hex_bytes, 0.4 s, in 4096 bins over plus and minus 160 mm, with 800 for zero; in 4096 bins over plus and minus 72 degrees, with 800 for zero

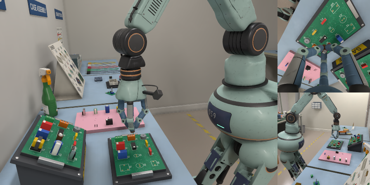R -26 297 599, 0 100 1, -91 0 -42, 7, tips 0 -9 145, 11 7 146, -11 7 146. Base. Camera 400, -1 31 95, 100 3 0

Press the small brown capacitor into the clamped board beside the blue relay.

9DD8549A37FF800942BAC800800800800800800800800800800800800
